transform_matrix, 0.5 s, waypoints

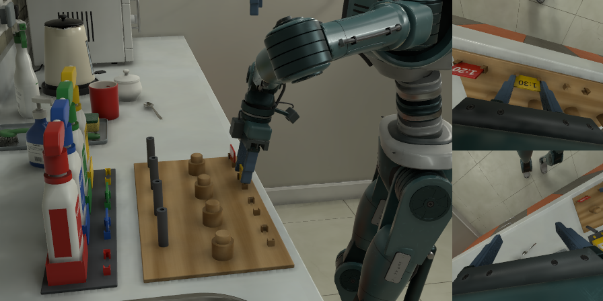R 371 -190 317, 0 0 -100, 0 100 0, 110. L 359 210 36, 19 6 -98, -31 95 0, 49. Base. Camera 239 1368 569, 12 -92 -38, -99 -13 0
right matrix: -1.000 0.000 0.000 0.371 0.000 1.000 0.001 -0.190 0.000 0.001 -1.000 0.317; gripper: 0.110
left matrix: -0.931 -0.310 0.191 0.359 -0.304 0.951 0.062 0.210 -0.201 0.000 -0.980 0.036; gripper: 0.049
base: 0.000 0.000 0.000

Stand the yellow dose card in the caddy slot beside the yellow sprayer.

left matrix: -0.931 -0.310 0.191 0.371 -0.304 0.951 0.063 0.208 -0.201 0.000 -0.980 0.074; gripper: 0.039
